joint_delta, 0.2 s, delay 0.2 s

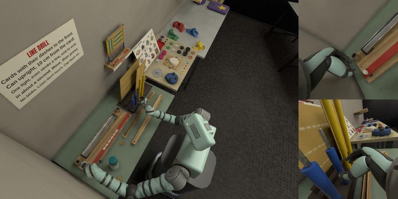R joints 24 10 -11 98 -16 -90 155, 589 -281 153, 86 -1 -51, -1 -100 1, 41, tips 12 12 105, 17 66 105, 3 67 105. L joints 42 42 -1 70 64 -85 24, 621 424 166, 0 1 -100, -100 0 0, 20, tips 13 -23 105, 17 -56 105, 4 -56 105. Torso joints 268. Base. Camera 221 486 1481, 18 -52 -84, -88 -47 10

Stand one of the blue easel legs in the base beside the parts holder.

R519509502452495537512499t500501500i500500500 L500500500500500500500501t500501500i500500500m500500501 B500500500
